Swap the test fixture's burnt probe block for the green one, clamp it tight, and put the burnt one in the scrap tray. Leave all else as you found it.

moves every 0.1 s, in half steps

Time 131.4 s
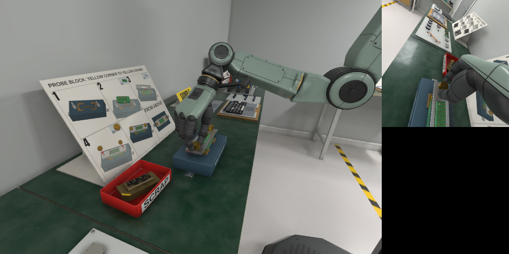C524 R503570373500600500430500428009t520535648i522576650m508552586r487549576e602527377

R500500500502554501500m500500496r500500497
R502498499502566501500m500500496r500500497
R502498499502568501500t505527491m500500496r500500497
R500500500500564500500t507526491m500500496r500501497
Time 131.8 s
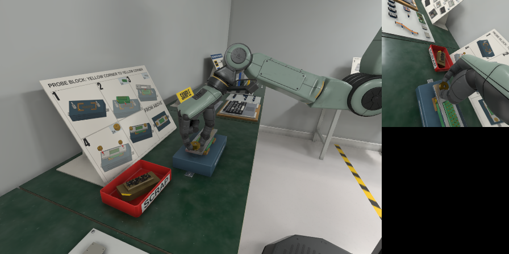C524 R503570373501600500405501469009t516536648i523576650m508552580r487549572e612530372

R500500500500562500500
R500500500502562501500t509527491m500501497r500501497
R500498500502560501500
R502498499502560501500
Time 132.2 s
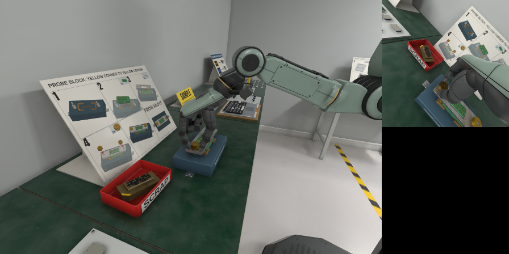C524 R503570373501600500401501515009t518536648i523576650m508553577r487550569e617531369

R501500498502562501500m500501498r499502499
R501500498502562501500
R501498498502564501500
R501500498501566498500
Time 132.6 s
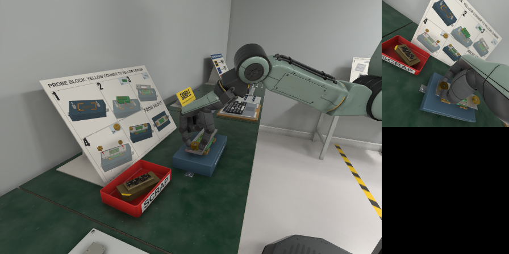C524 R503570373500600500419500559010t518536648i523576650m508554575r486552568e615531367

R501500498501568498500t509526491
R501498498502568499500
R501498498502568499500
R500500500501568498500
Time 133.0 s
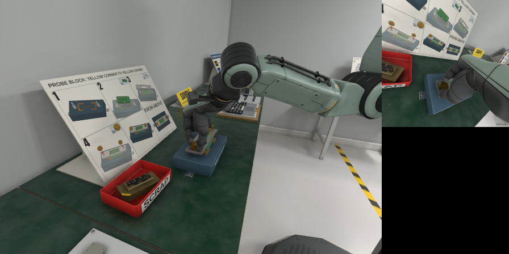C524 R503570373500600501459499591010t517536648i524576650m508554575r486552568e605529363

R500498500501568498500
R501498498501564498500t512527491i501475490
R501498498501552498500
R502498501501534498500t515526491
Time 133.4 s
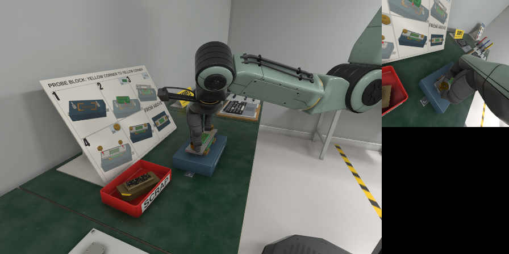C524 R503570373500600501499499600010t514536648i522576650m508554575r486552568e592524360

R502498499501516498500
R501498498500492500500t517527491i503475491
hold
hold
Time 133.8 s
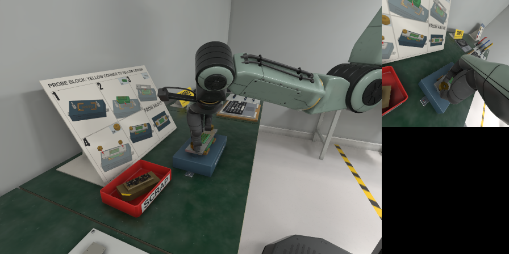C524 R503570373500600501497499600010t515536648i521576650m508554575r486552568e592524360

hold
hold
Rt510515496i502486496
R502496501t501501500i500499500
Rt500499500i500501500
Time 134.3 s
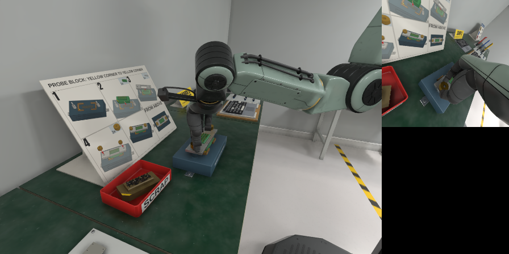C524 R503570373500600501497499600011t515535648i521577650m508554575r486552568e592524360

R500496500500496500500
R500496500500464500500t501500500
R502498501500432500500t501499500i500500499
R502500501500420500500t500496500i499504500
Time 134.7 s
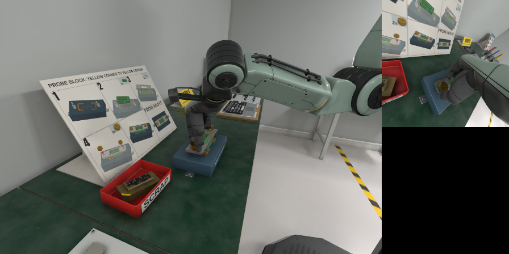C524 R503569373500600501471499596014t516533648i521579650m508554575r486552568e599527362

R502500501500418500500t502492500i499508500m500499506r500498505
R500500500500422500500t503494500m500497509r500499506
R500500500500428500500t503497500i500503500m500499510r500499506
R500500500499434502500t502500500i500499500m500500507r501499506
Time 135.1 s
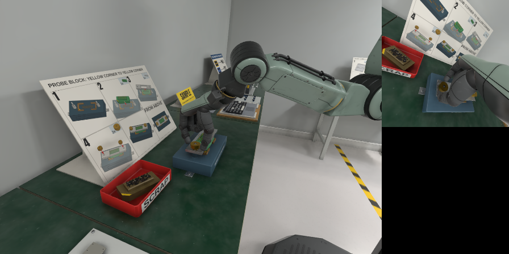C524 R503569373501600501423500564023t518527648i520586650m508552584r486551574e612531366

R500498500499438502500m500502504r501498505
R502498501499442502500i500499500m500500503r500498504
R499500502499454502500r500499502
R499500502499476502500m500500502
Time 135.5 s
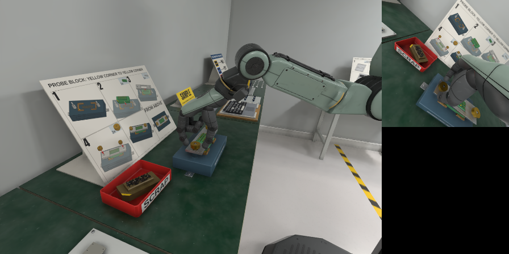C524 R503569373500600502403499526022t519527648i520585650m508552588r486548579e618531368

hold
hold
R502502501496500499500i500499500
R502506501t500504500i500495500
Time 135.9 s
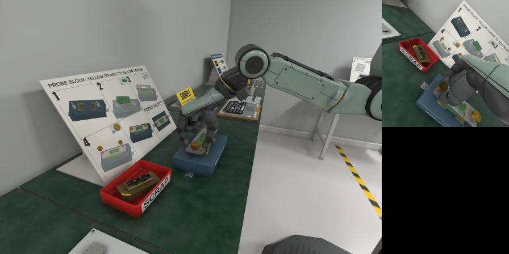C524 R503569373499600500403499523023t519527648i520585650m508553589r487548579e618531369

R502506501499500498500
Rt500504500i500495500
Rt500503501i500499500
R500500500t500503501
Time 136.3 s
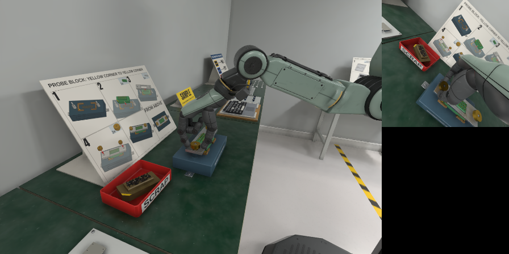C524 R504570373501600500403501523016t519531649i520581650m508553589r487548579e618531369

Rt500504500
Rt500506500
Rt500506500
Rt500504499i500495499
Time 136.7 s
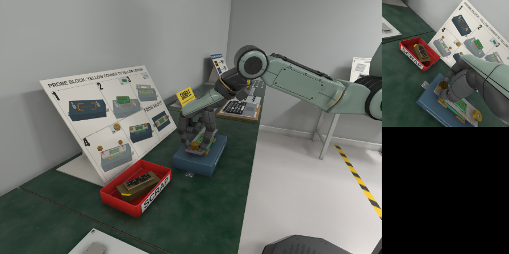C524 R504570373501600500403501523013t519535650i520581650m508553589r487548579e618531369

Rt500507498i501490498m500500498r500500498
Rt501510497i502489498m500500496r500500497
Rt501511497i502489498r500500497
R500500500500516500500t501512497i502489498m500500496r500500496
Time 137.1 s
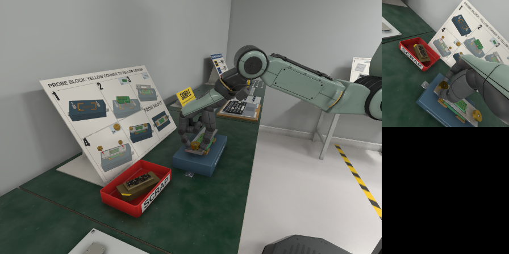C524 R504570373501600500403501525011t520536649i521578650m508553586r487548576e618531369

R500500500500542500500t501513496i502488497m500500496
R500500500500558500500t501514496m500500496r500500497
R500500500500562500500t503515496i501487496m500500496r500501497
R500500500501564498500t505514497i500489497m500500496r500501497
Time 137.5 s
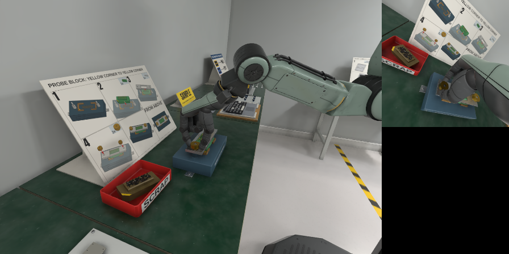C524 R503570373500600499422500563009t514537648i522577650m508553580r487549572e615531367

R500500500501564498500t508516496i501486496r500501497
R500500500501564498500t510518495i501485495m500501497
R502500501501566498500t513519495i501484495r500501498
R497500497501566498500t513520494i502484495r500502499
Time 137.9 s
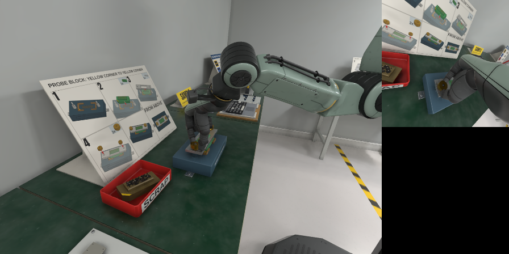C524 R504570374500600499462501592008t513538648i521576649m508554577r487550569e605529363

R493498494501564498500t513520494i502484495
R493498496501558498500t514521494i502483495m500500501
R493498496500548500500t517521494i502482495
R489498495500530500500t510521494i503480494
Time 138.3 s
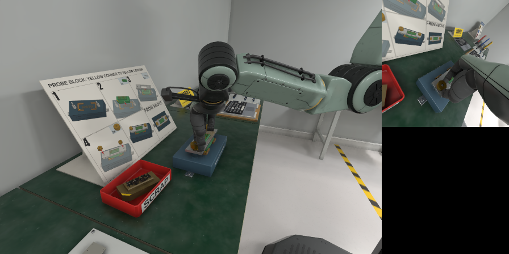C524 R505570374500600500501500600003t511541647i521574649m508554578r487551569e593524360

R487498496498512499500t510521494i503479493
Rt511522493i504478492
Rt512522493i504477492m500500499
R487498496t512523492i504476491r500500499
Rt512520494i504479493m500499500r500499500
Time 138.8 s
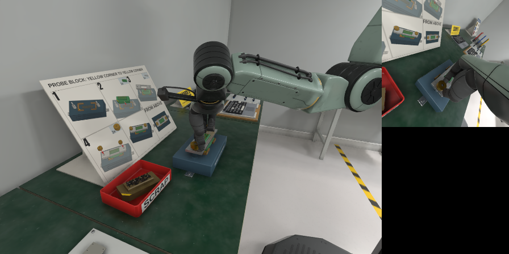C524 R505570374501600500504500600000t509544646i521573649m508554577r487551568e591523360

R487496496t511505499i501492497m500499505r500498504
Rt511489502i499507500r500499508
R485496495t510484502i498511500m500500510r500500508
R487494496498482501500t512483503i498512501r500499507
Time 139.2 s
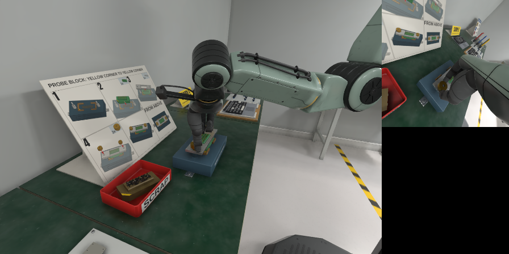C524 R503569373500600500502500600016t518531648i520582649m508552585r487550577e591523360

R494498498498452499500t508489501i499509501m499500506
R502500501500430500500t502497500i500502500
R504500501499422502500t499501500i500499500
R502500501498422501500m500500501
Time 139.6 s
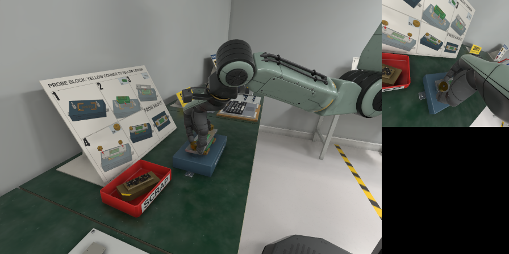C524 R504569373501600500452501588024t521526649i520586650m508552589r487549579e602528363

R500502500499422502500t498502500
R500500500499440502500i500499500
R502500501499472502500
hold
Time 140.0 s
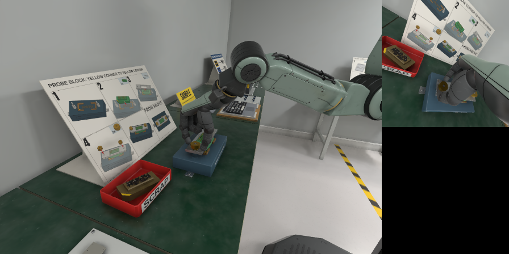C524 R504569373501600500426501567022t519527649i520586650m508552590r487549579e612530366

hold
hold
R498500501499500502500t500504500i500496500
R498502501t500505500i500494500
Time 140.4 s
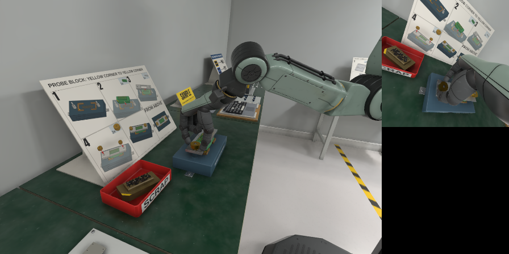C524 R503569373500600500426500567019t519529649i520584650m508552590r487549579e612530366

Rt500505500i500494500
R500502500t500505500i501494500
Rt500501500i501494500
Rt500499500i501494500
Rt501510497i501490497m500500499r500500499
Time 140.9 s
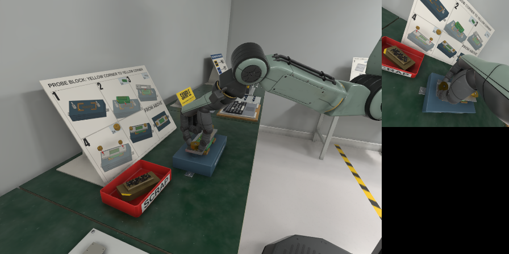C524 R503570374500600500426500567014t519531649i521577651m508552590r487549579e612530366

Rt502521494i503482493m500499496r500500496
Rt502518495i502485495
Rt501513497i501489497m500500496r500500496
R500498500500504500500m500500496r500500497
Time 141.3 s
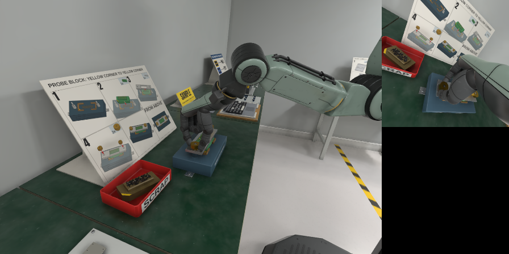C524 R503570373500600500426500567012t519534648i521577650m508552585r487549575e613531366

R500500500500528500500t502514497i502487497m500500496r500500497
R500500500500552500500t503517496i503484495m500500496r500501497
R500500500500562500500t504515496i502486495m500500496r500501497
R502500501500564500500t505513497i501488496m500500496r500501497
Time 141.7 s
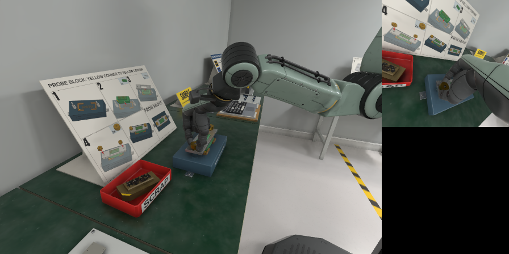C524 R503570373499600499456500590011t517534648i522576650m508552580r487550571e606529364

R504500501501566498500t505515496i501486496m500500496r500501497
R502498501501564498500t505513497i501488497m500501497r500501497
R498498499501552498500t506516496i501485496
R498498499499538498500t508519495i502483495m500502499r500501499
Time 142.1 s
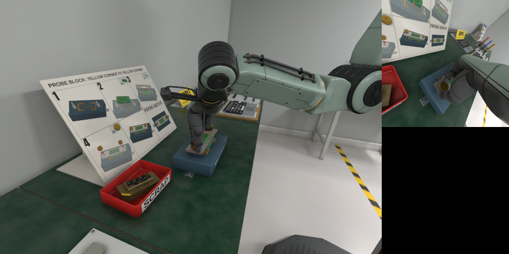C524 R503570374499600500497500600010t514535648i521576650m508553576r487551568e594525360

R500498500499522498500t511522494i503480493
Rt512524493i503478492
R500498500500494500500t513524492
R500498500499494502500t514525492
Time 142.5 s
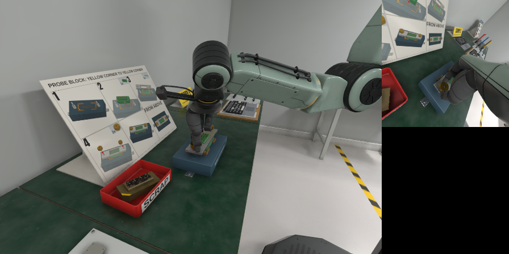C524 R503570374499600500500500600010t513535648i521575650m508554576r487551567e591524360

hold
R500500500500502500500
hold
R500498500t508513497i501489497
Rt500499500i500499500
R500496500i500501500
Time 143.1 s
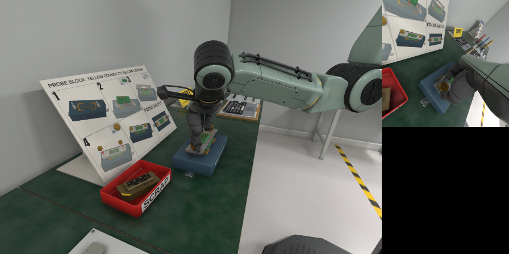C524 R503570374499600500500500600012t513533648i521576650m508554576r487551567e592524360

hold
R502496499500484500500t501500500i500501500
R502498499500452500500t501499500
R502498501500432500500t501495500i499504500m500500501r500500501
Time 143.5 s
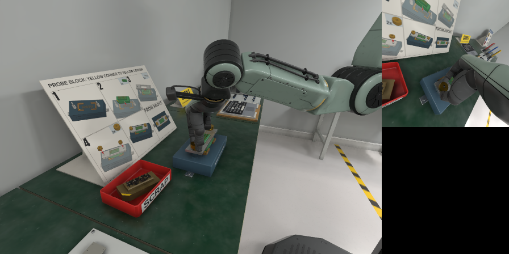C524 R503569373500600499477500597015t513532648i521578650m508554576r487551567e596526361

R502498501500426500500t503494500i498507499m500499506r500498506
R501500502501424502500t504496501m500500507r500499506
R499502502501426502500t504498501i499504500m500499505r500499506
R500500500499442502500m500500503r500499506
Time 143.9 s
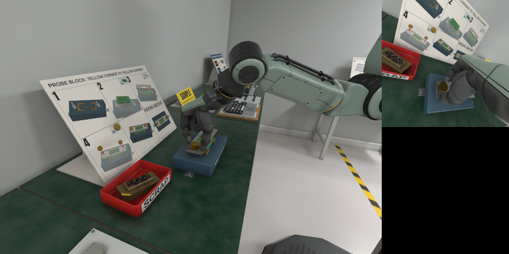C524 R503569374500600500429500571023t518527649i520585650m508553582r487550574e610530365

R500498500499470502500t502500500m500499506r500498505
Rr500499504
Ri500499500m500499504
Rm500500502
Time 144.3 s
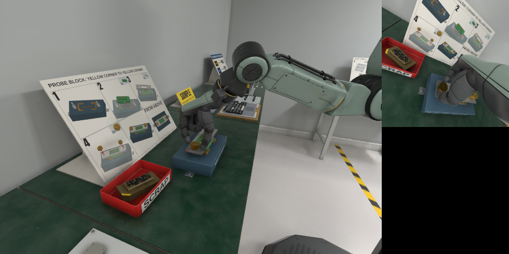C524 R503569374499600500424500565022t519527649i520586650m508552588r487548579e613531366

R502502501t500503500i500497500m500500502
R502504501t500505500i500496500
R502506499i500495500
Rt500505500i500495500
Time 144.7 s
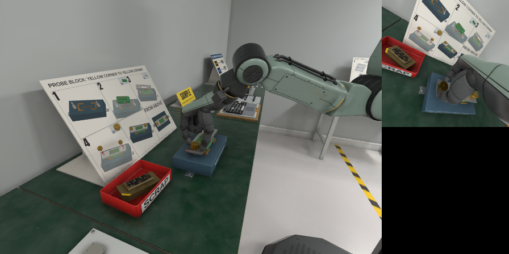C524 R504570373499600500424500565016t519532649i520581650m508552589r487548579e614531366

R500502500t500504500i500495500
Rt500504500i500495500
Rt501503499
Rt501514496i502487496m500500497r500500498
R500502500t503524492i504477492m500499496r500500496
Rt503527491i505474490
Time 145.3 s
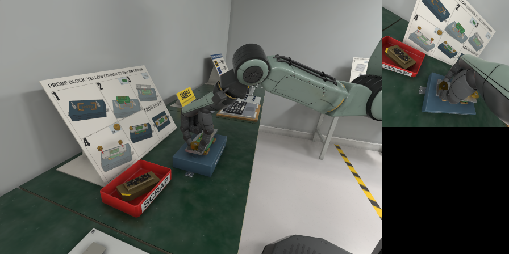C524 R503570374499600500424499565011t519535648i521577650m508552587r487549577e614531366

R500500500501504498500t503528491i504474491m500500496r500500496
R500500500501526498500m500500496r500500497
R500500500500552500500t504527491m500500496r500500497
R500500500500564500500m500500496r500501497
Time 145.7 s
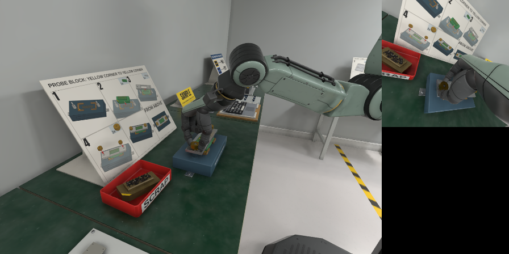C524 R503570373499600500438500579010t515535648i521577650m508552582r487549573e610530365

R500500500498566499500
R498500499498566499500t510527491m500500496r500501497
R498500499501566498500
R498500499501556496500t513528491i504477491m500501497r500501497
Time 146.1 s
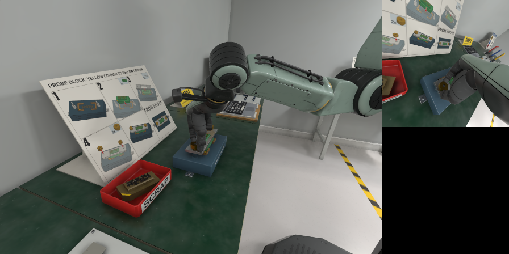C524 R504570374499600500484500599008t512536648i521575649m508552578r487550570e597526361

R499500498499542498500
R501500498499524498500
Rt516527491m500501499r500501499
hold
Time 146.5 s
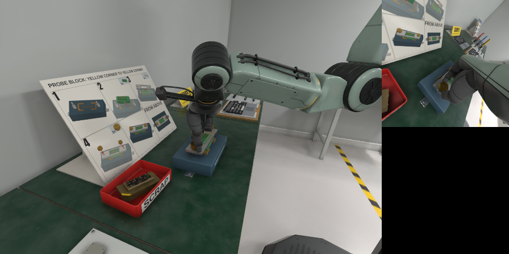C524 R504570374500600500503500600009t511536648i522575649m508553576r487551568e591523360

Rt518528491i503478492
Rt515522494i502482494
R499498498t506508498i500493498
Rt499500500i499500500
Rt499499500i499500500
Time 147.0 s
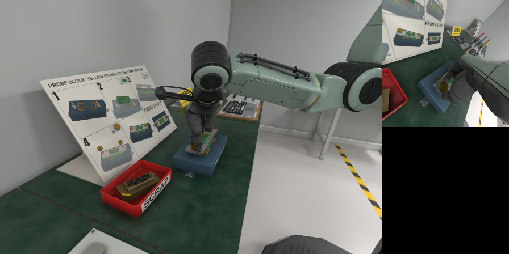C524 R503570374500600500503500600011t510535648i522577650m508554576r487551567e591523360

R501496498500498500500i499500500
R502496501500472500500t501499500i500500499
R502498501500442500500t501497500i500501499
R502498501499426502500t503492500i499506499m500499504r500499503
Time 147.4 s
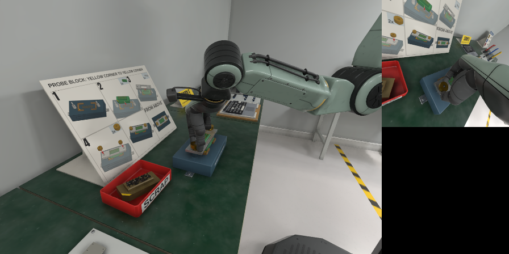C524 R503570373500600500474500597014t511533648i522578649m508554576r487551567e596526361

R502500501499424502500t506493500i499509500m500498508r500497507
R502500501499424502500t506496501i498506501m500499510r500497508
R500500500499426502500t505499501i499501501m500500507r500498507
R500500500499452502500m499501506r500500506
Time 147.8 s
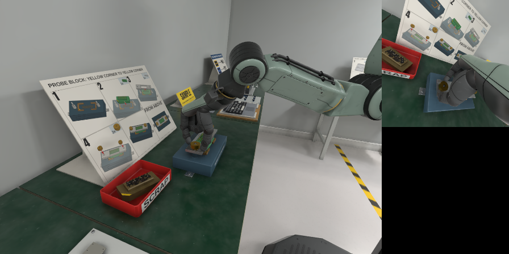C524 R504570373500600500428500570023t518527649i520585650m508552586r487548576e611530365

R499498502499482502500t502501500i500499500m499500503
Rm500500503
hold
Rt501501500i500498500
